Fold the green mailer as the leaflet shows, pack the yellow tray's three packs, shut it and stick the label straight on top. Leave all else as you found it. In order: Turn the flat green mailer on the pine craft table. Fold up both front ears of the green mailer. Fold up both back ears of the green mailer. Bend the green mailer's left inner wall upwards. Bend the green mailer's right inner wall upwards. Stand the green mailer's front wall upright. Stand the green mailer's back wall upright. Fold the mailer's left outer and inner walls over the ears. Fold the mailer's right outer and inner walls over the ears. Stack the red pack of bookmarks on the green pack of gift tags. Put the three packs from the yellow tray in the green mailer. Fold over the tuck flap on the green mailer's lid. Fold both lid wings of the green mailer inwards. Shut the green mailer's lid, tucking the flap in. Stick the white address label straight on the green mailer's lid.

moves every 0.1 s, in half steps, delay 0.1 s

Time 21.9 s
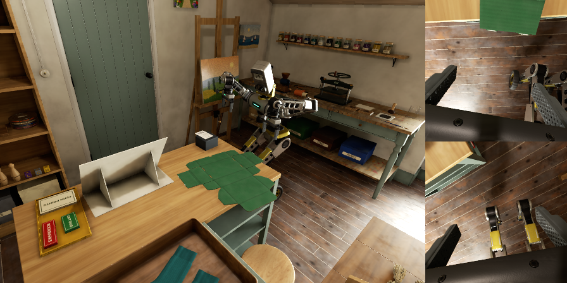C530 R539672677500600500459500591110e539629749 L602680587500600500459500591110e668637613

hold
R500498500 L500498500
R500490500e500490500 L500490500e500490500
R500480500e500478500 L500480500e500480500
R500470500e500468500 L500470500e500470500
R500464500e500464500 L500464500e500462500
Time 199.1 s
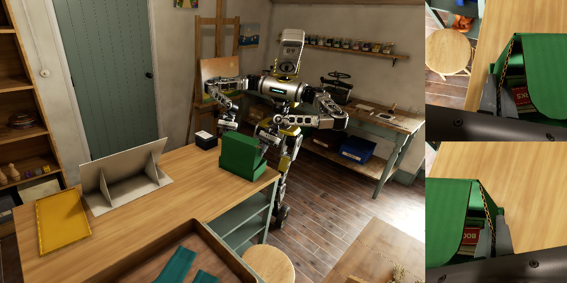C530 R528679557478585451408499540003e506621648 L574679522460584464434500575003e667623524

R523508506478544510506e514522464 L499512523484456516506e456522506
R523512509473534514500 L503514522477466520500
R521516513469520519500 L507518522473480524500
R516520516467512523500 L510522525469490526500
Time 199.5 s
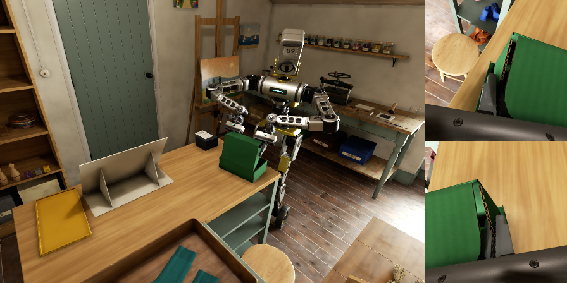C530 R533682559455570444423502564003e509629641 L575681527461570440415498552003e658630525

R514524517467508523500 L511526524467496523500
R513528515469506521500e517548493 L511528524469498521500e486542515
R512532514470504523500e519548489 L509530520469500521500e482542517
R509534513470504523500e522552490 L508532519468500520500e482546520
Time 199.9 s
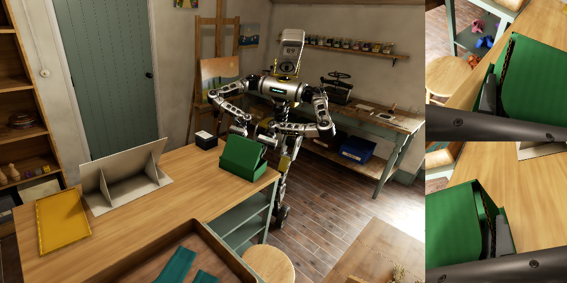C530 R535686562444547431424505565003e511636641 L577686531453547426414494551003e657638527

R508536512469504521500e525554490 L507534517468500520500e481550522
R507536510472504519500 L505532514471502518500e483546524
R505526507485502510500 L502522511482502510500e489528515
R501514502497502499500
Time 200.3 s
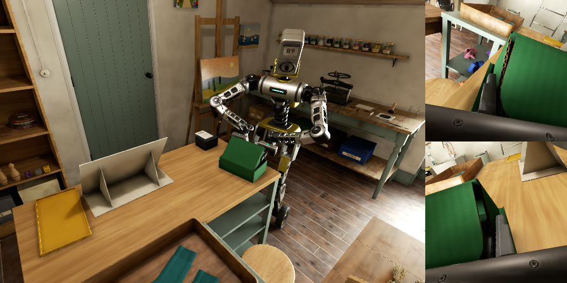C530 R537691564438518424423507564003e516647639 L579692533447520418415491552003e653648532

hold
hold
R500510500505502497523
hold
L498506501
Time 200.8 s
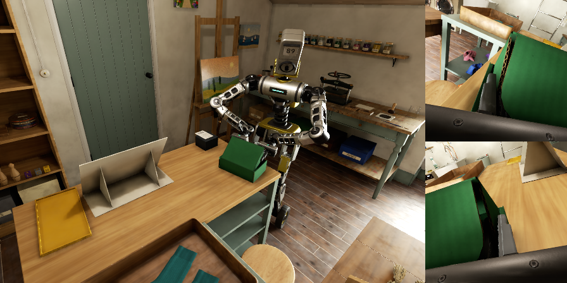C530 R537692564438519424424507564026e517648639 L579692534447519417415491553003e653649533

hold
R498500501
R498500508502496503500
R500498522506492508500
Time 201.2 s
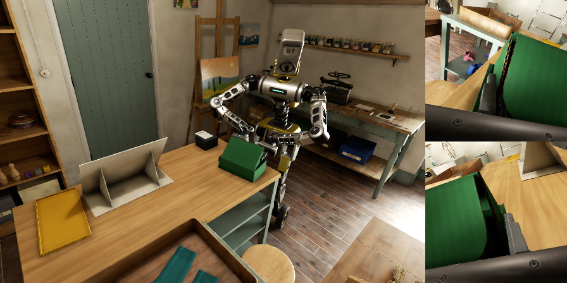C530 R537692564438520424424507564026e517648639 L579692534447519418415491553003e653649533

R518490558506492508500e486504543
R527480586509492506496e487520577
R492476573520492501500e472486590
R448472541531494496500e456436581
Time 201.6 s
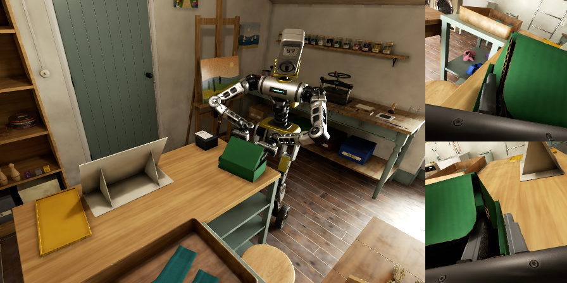C530 R541690578442522421419499559022e512648654 L578692534446519418416491553003e653649533

R437470504545490491500e460406554
R452470482558488489500e469406529
R468466474562482491500e480410506
R481466476560476493515e487416495
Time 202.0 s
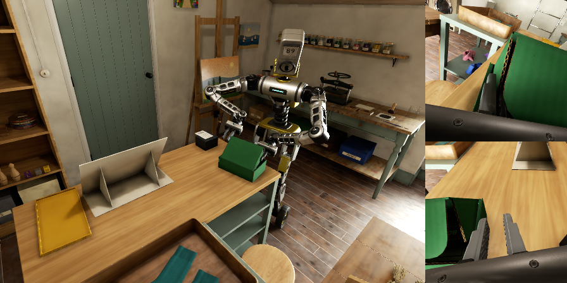C530 R529683578450552431415484549022e505628661 L578692534446519418416492553003e653649533

R500464483557468498500
R518464488552460501516
R526464489550456502500
R526464489551456504512
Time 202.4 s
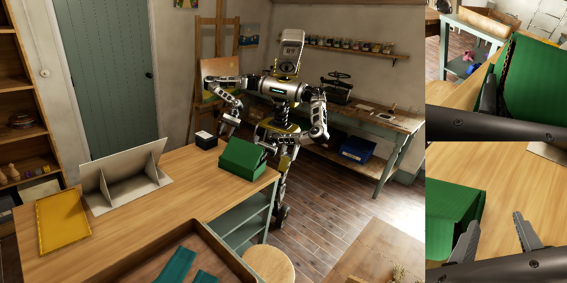C530 R530675574466577446406471517049e504613657 L578692534446519418416492553003e653649533

R526464489551454504500
R528468488548454503504
R538480481545452498500
R548496472542448493500
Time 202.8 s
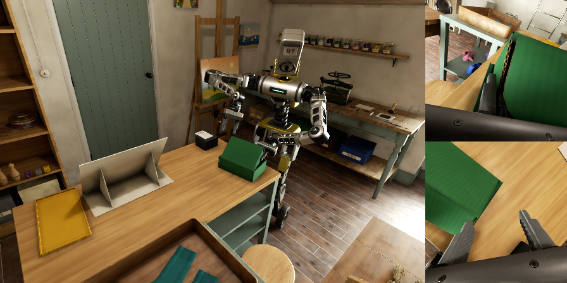C530 R536667571479592468408470473065e508602645 L578692534446519418416492553003e653649533

R557506463538446488500
R562514460537446487500
R566516458534444486500
R561516461531448486500
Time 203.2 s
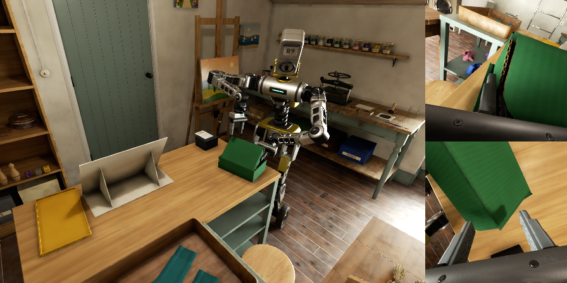C530 R548668563496600491426491433065e516604627 L578692534446519418416492553003e653649533

R537510477519468489500e534508447
R512504492
hold
R497500499498500501500
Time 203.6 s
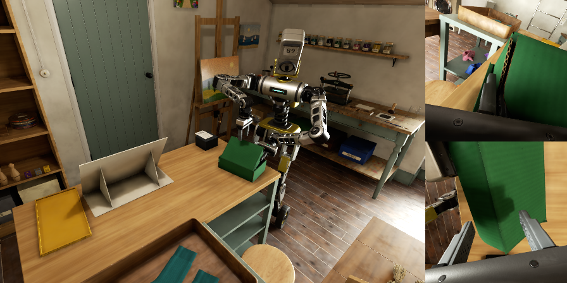C530 R555670559503600503440504420065e520605620 L578692534446519418416492553003e653649533

R498506501500500500503 L501504497501498497490
R497530509503502498500
R497552517507504495500
R498550511
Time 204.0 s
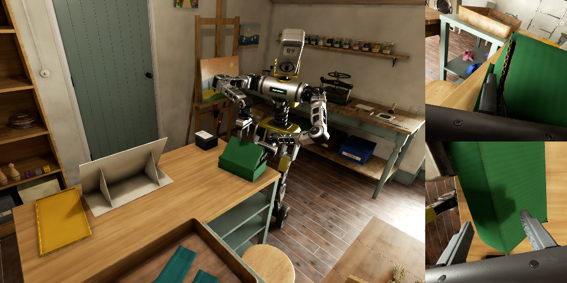C530 R555673560503600504440505420068e519606621 L578692534446519418416492553002e653649533

R498538504 L501504497501500497524
R498520501
hold
R501508502
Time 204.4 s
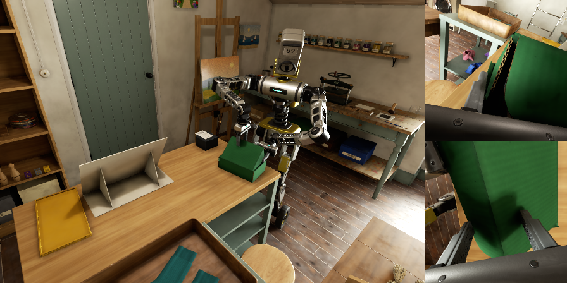C530 R554680561504600505439506421069e519611621 L579692534446519418416492554026e653649533

L499500498
L507500503497506495500
L517496515494512492500e527498494
R501504502 L537490540496512491500e548520503
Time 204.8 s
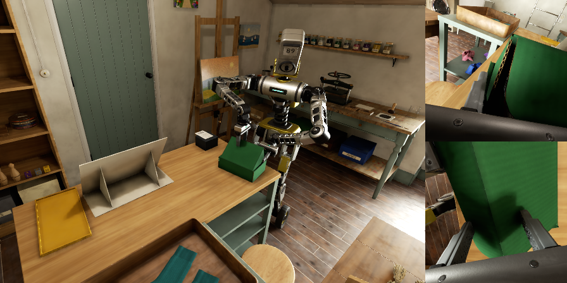C530 R554681561504600505439506421068e519611621 L580692535443519420418496557026e655648532

L556486556497508492494e565538514
L571484526498504497500e590526511
L576488487e597496499
L550494478
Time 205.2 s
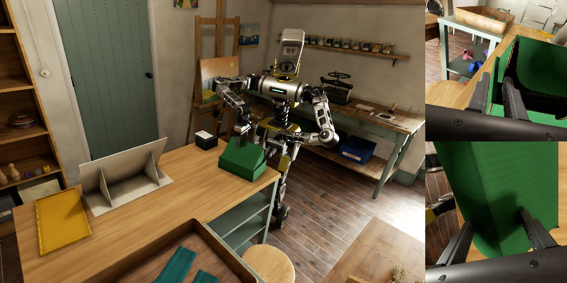C530 R554681561504600505439507421069e519611621 L592689541441520422420500561020e667653534

L516498491
hold
hold
hold
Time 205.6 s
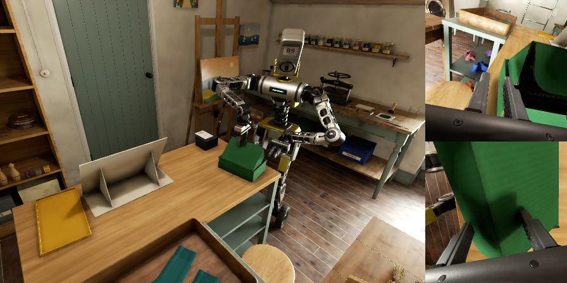C530 R554681561504600505439507421069e519611621 L597689539440520422420500561020e675651533

hold
R501510494486500512492 L493488476510506476500
R499520488473502521500 L487476453522512454500
R500522490470502523500 L484468445527514448500e525402466
R498520494471500522494 L485470450527516448497e512400472
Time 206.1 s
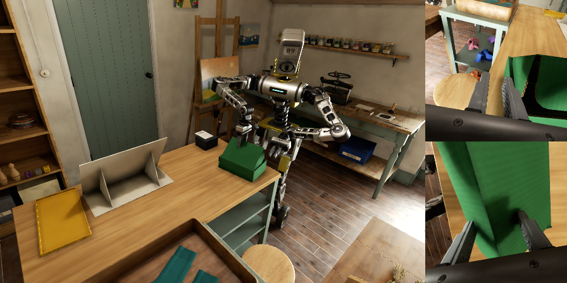C530 R554683560494600493439491422061e518610621 L595685533443540428425510565020e678643530

R498518497473500521500 L489476459523522448497e514412481
R500518500475500520494 L494482470519530450500e519424489
R501520502476500519500 L498488479516540455500e519434496
R502520503480500514497e502504496 L501490487512546460495
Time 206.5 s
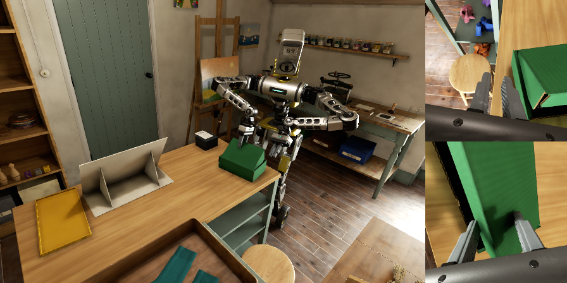C530 R555687560477593471443463427049e518610622 L592680524452572450450525583017e683621525

R501512502488500508500 L503494491511548463500
L502496492511546466500
L501498494505530479500
hold
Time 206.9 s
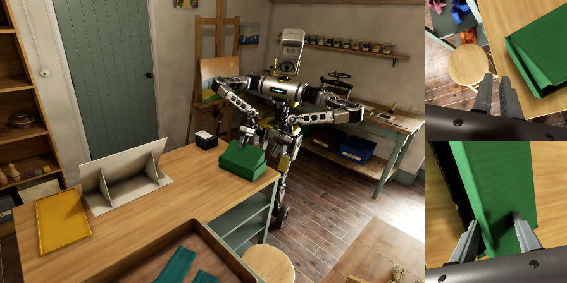C530 R555689560474590466444457429047e519610621 L592678522457584468482527595012e684613525

L501502502501502497500
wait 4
L500502500
hold
hold
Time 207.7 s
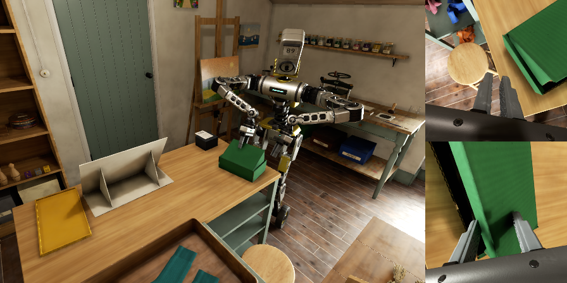C530 R555689560474590466444457429047e519610621 L593679523458585469485527595012e684612525

hold
R502516503492500506500 L501498494504520485497
R506528508486500512515 L502496492509540470496
R509526513498500501500 L500492490510548464500
R510516515515500487513 L502494489508550463500
